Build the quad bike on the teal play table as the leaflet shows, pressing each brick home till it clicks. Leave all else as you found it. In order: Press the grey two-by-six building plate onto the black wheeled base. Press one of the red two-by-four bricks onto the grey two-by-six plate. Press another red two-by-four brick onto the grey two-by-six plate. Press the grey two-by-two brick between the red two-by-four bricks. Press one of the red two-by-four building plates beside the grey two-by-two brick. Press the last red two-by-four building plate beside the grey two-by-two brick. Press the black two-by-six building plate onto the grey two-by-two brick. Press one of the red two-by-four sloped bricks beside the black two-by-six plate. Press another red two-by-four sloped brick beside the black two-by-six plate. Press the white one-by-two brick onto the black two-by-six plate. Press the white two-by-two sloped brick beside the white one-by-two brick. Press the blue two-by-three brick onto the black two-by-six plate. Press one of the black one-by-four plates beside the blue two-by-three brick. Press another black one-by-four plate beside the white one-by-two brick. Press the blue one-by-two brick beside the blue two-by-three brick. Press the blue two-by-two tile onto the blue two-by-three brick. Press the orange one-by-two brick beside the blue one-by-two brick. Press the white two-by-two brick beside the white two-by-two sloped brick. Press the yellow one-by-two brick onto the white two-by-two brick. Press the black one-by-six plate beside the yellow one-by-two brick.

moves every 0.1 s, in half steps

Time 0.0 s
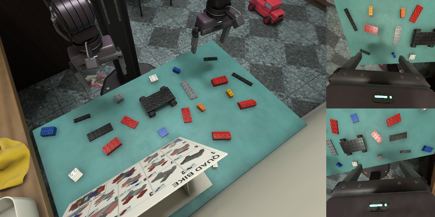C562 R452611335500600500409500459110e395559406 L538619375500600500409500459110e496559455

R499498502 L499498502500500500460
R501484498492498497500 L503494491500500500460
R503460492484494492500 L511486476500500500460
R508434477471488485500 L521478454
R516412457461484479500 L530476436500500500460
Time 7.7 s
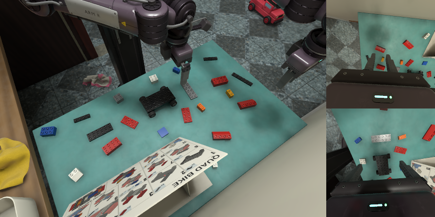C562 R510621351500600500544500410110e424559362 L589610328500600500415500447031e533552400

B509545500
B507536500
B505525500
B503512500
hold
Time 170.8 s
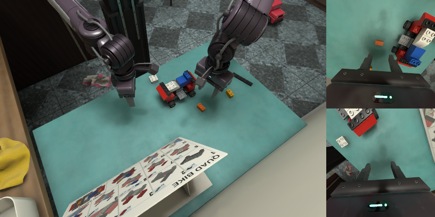C562 R469637333500600500504500400060e407568399 L536639339500600501429499571047e573534389

R440506477500518500500 L491566475498516499500
R461508488499512502500 L499552493498512499500e466516484
R479508493 L502532501
hold
L501502503
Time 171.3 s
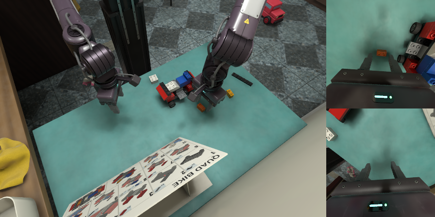C562 R457639328500600500491500400060e410566404 L534652333500600500438500578047e564539385

R501498503
hold
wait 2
L500500504
R501498503
hold
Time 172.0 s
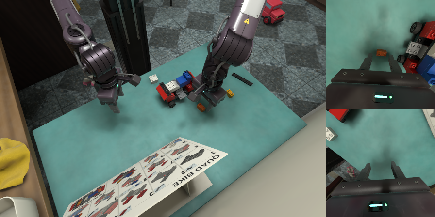C562 R457639328500600500491500400060e410566403 L534653333500600500438500578047e564539385

L501498503
hold
L501500503
L498512504
L497524505
L497526505499502502500
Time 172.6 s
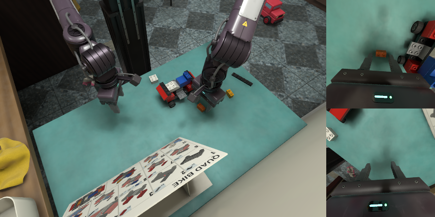C562 R457639328500600500491500400060e410566403 L534655334500600500438500578047e563540385

L499520502
L501512503
hold
hold
L500498500500500500473
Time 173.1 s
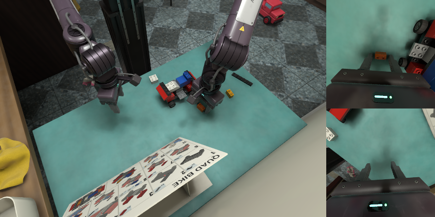C562 R457639328500600500491500400060e410566403 L534659334499600500438500579047e562542385

hold
hold
hold
hold
hold
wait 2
